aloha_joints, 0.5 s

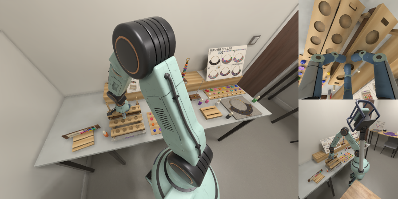R joints -4 23 120 -15 23 46, 450 10 947, 17 -8 -98, 86 -47 19, 17, tips 0 -15 132, 16 7 133, -15 7 133. Torso joints 307. Base. Head -43 49. Camera 27 157 1557, 48 -45 -75, -68 -73 0
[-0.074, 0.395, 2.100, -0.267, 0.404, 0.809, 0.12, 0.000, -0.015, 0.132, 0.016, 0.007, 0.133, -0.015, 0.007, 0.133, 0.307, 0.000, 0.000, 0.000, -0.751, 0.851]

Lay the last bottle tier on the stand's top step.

[-0.072, 0.397, 2.104, -0.270, 0.397, 0.810, 0.01, 0.000, -0.011, 0.131, -0.013, 0.001, 0.106, 0.014, 0.001, 0.106, 0.307, 0.000, 0.000, 0.000, -0.749, 0.851]
